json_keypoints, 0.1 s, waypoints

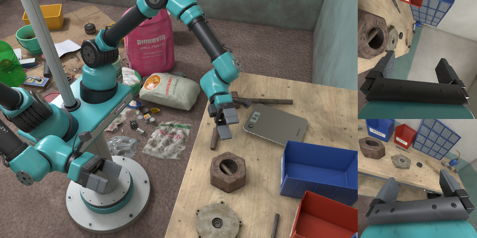R 538 -338 227, 96 18 -20, 27 -77 58, 94. L 746 11 197, 65 -74 -19, 17 -11 98, 94. Camera 966 -640 1016, -35 56 -75, 86 50 -3
{"right": {"points": [422.5, -360.0, 250.9, 522.9, -294.1, 194.1, 553.3, -382.0, 260.0]}, "left": {"points": [668.6, 99.1, 220.5, 756.0, 4.5, 253.1, 736.7, 17.0, 141.4]}}

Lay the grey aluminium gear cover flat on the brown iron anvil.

{"right": {"points": [422.6, -360.1, 250.8, 522.9, -294.1, 193.9, 553.4, -382.0, 259.8]}, "left": {"points": [686.1, 90.4, 201.5, 772.8, -4.3, 235.8, 753.0, 5.7, 124.0]}}
